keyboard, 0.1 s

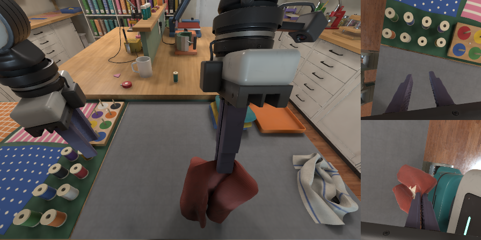R 73 213 107, 1 92 -38, 1 -38 -92, 4. L -227 286 193, 0 100 0, -36 0 93, 41. Base. Head 0 46. Camera 1257, 0 72 70, 100 0 0

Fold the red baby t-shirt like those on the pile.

R> f7 x4
